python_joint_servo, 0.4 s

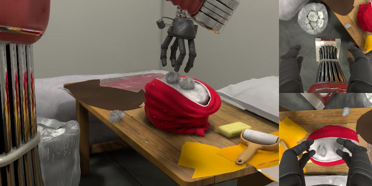R joints 47 54 -37 96 70 -99 -17, 503 -372 210, -11 11 -99, 72 70 0, 60, tips 18 -38 146, 18 38 146, -18 39 146, -18 -38 147. L joints 106 27 -78 122 -80 100 7, 396 53 444, 0 0 -100, 0 -100 0, 126, tips 18 74 147, 18 -74 147, -18 -74 147, -18 74 147. Torso joints 248. Camera -817 -666 522, 91 29 -29, 30 -95 2
right.servo_j([0.820, 0.942, -0.641, 1.675, 1.224, -1.723, -0.297])
right.gripper.move(0.060)
right.move_thumb(0.018, -0.038, 0.146)
right.move_index(0.018, 0.038, 0.146)
right.move_middle(-0.018, 0.039, 0.146)
right.move_ring(-0.018, -0.038, 0.147)
left.servo_j([1.850, 0.469, -1.362, 2.136, -1.392, 1.740, 0.117])
left.gripper.move(0.126)
left.move_thumb(0.018, 0.074, 0.147)
left.move_index(0.018, -0.074, 0.147)
left.move_middle(-0.018, -0.074, 0.147)
left.move_ring(-0.018, 0.074, 0.147)
torso.move(0.248)

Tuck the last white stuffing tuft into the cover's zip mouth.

right.servo_j([0.835, 0.803, -0.724, 1.849, 1.099, -1.775, -0.037])
right.gripper.move(0.061)
right.move_ring(-0.018, -0.039, 0.147)
